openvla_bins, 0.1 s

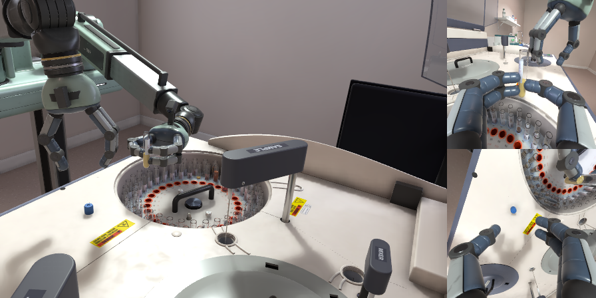R -238 17 616, 10 93 34, 99 -12 4, 57, tips 0 -43 146, 12 30 147, -12 30 147. L -151 14 689, -26 37 -89, -96 -17 21, 4, tips 0 12 130, 12 -9 131, -12 -9 131. Camera 388, 8 -92 -40

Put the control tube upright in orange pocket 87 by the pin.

130 122 127 128 129 128 77 128 131 128 128 128 128 128 128 128 128 128 128 128 128 128 0 128 128 128 128 128 128 128 128 128
